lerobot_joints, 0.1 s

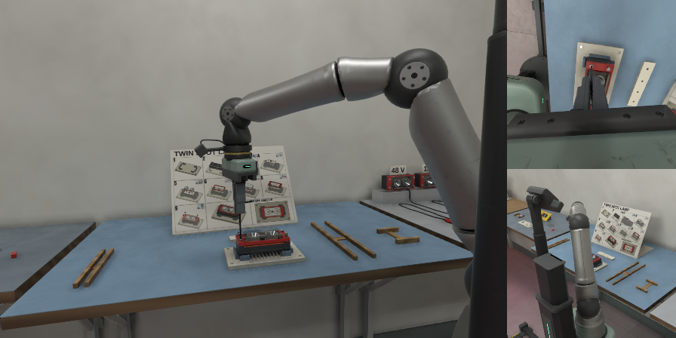R joints -55 17 -2 85 1 78 129, 341 410 138, 0 0 -100, 97 25 0, 4. Torso joints 279. Base. Camera -338 483 318, 98 -16 -13, -16 -99 -3
{"j1.pos": -55.3, "j2.pos": 17.4, "j3.pos": -2.0, "j4.pos": 84.9, "j5.pos": 0.7, "j6.pos": 77.7, "j7.pos": 128.8, "grip.pos": 3, "t1.pos": 279.5, "forward.pos": 0.0, "left.pos": 0.0, "turn_left.pos": 0.0}

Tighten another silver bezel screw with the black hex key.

{"j1.pos": -56.9, "j2.pos": 17.4, "j3.pos": -4.1, "j4.pos": 84.5, "j5.pos": 1.3, "j6.pos": 78.1, "j7.pos": 143.8, "grip.pos": 0, "t1.pos": 279.4, "forward.pos": 0.0, "left.pos": 0.0, "turn_left.pos": 0.0}
